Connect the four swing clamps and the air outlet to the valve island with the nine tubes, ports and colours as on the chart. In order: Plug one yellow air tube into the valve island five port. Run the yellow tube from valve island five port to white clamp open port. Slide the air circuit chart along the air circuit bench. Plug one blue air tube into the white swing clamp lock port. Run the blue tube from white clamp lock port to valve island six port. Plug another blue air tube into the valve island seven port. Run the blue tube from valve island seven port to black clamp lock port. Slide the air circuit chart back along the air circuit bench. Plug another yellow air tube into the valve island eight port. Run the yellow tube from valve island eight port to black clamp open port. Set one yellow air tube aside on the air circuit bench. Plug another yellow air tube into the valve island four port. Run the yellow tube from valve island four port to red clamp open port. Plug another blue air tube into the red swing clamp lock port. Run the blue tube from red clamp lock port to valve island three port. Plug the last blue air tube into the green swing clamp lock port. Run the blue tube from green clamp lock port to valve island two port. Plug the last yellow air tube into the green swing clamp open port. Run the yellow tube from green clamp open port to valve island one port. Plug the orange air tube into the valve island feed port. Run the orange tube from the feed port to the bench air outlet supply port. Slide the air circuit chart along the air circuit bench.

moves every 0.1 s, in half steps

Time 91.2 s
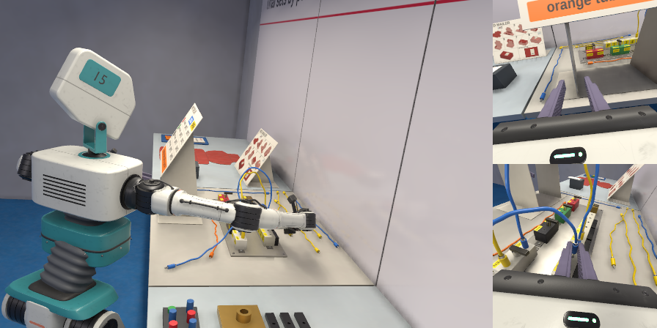C514 R541666663460541582590500543013e513621559 L403664761595524518519500402044e292640690

R498506499
R500510500
R500510500
R500510500
R500510500
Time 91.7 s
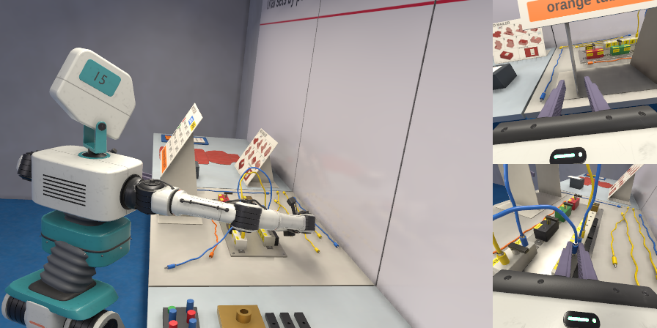C514 R541668663460540582590500544013e513621560 L403664761595524518519500402044e292640690

R500510500
hold
hold
R500516500
R500526500
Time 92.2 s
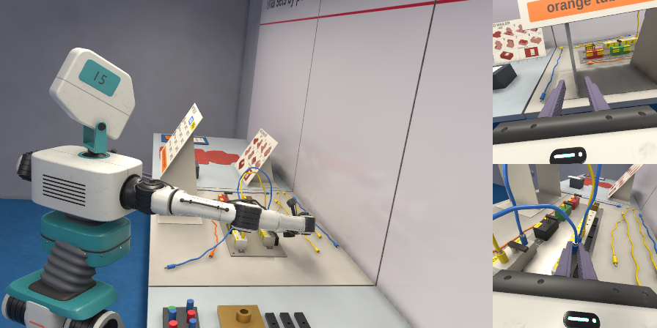C514 R541669662460539583590500543013e513622560 L403664761595524518519500402044e292640690

R500532500
R500538500
R500538500
hold
R500526500
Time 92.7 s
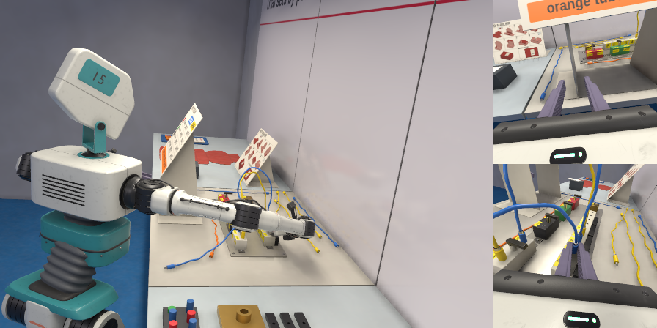C514 R541670662460538584590499543013e513622561 L403664760595524518519500402044e292640690

R500518500
hold
hold
hold
R500508500
R500500500
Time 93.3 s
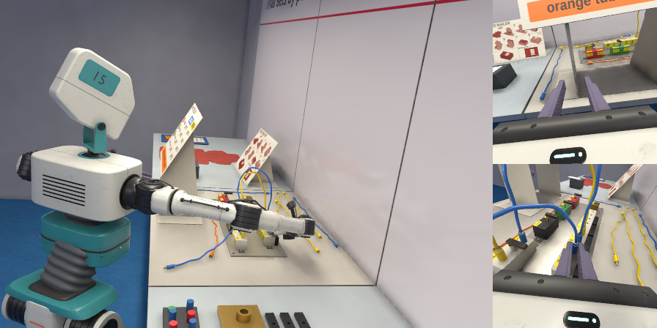C514 R541670663460539583590500543013e513622561 L403664761595524518519500402044e292640690

R500498500
R500498500500500500510
R500498500500500500508
hold
hold
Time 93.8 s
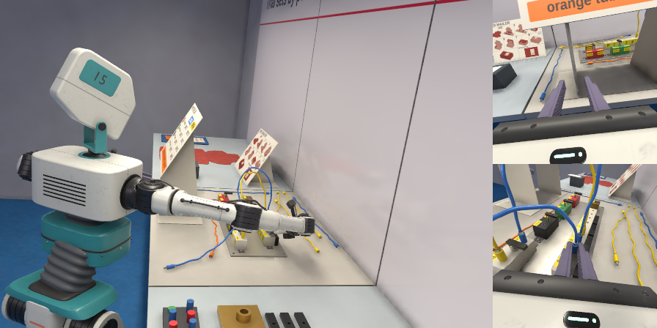C514 R541670663460541582590500543013e513622561 L403664761595524518519500402044e292640690

hold
hold
R503498497
R508484485
R514466469
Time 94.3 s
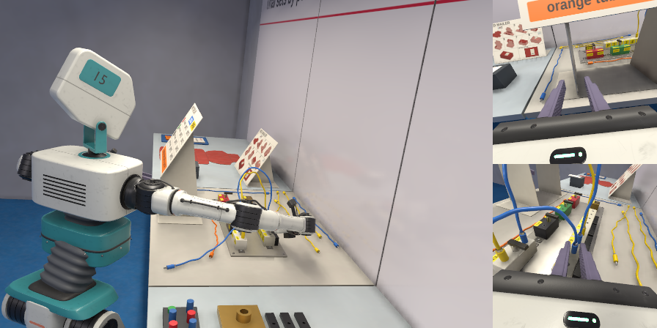C514 R542669661460541582590500543021e513622560 L403664761595524518519500402044e292640690

R521456455500498500500
R526456443500494500500
R532456427500492500500
R531460413498488499500
R509470404496480499500
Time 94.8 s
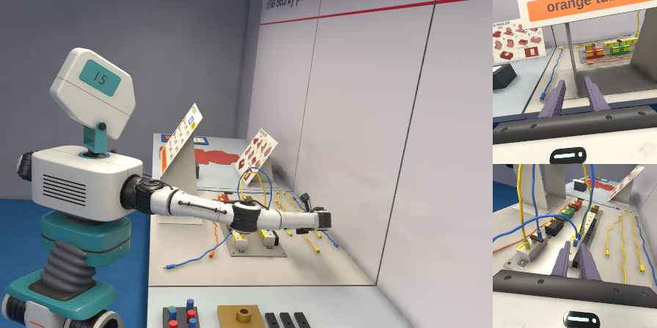C514 R549657643456541580588500548021e512621557 L403664761595524518519500402044e292640690

R478484404494472498506
R446502413494468495500
R423516427492464493500
R411524438492462493500
R406526444492462493505e480514453 Le502500501
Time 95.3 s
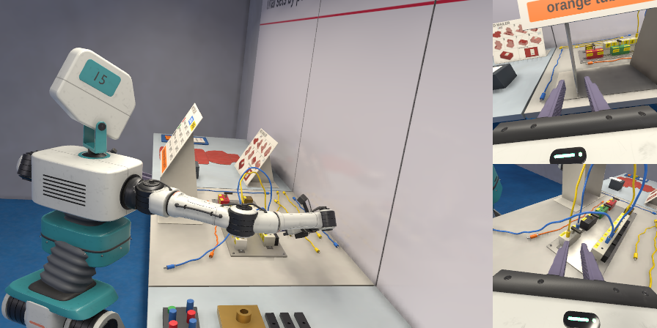C514 R535658622438548562570499571027e509621548 L403664761595524518519500402044e292640690

R403526450494462495500e479520457
R402522460497462497500e484510464
R400522468497462500500e484504473
R398520474499460502500e487508481
R400518481502460501500
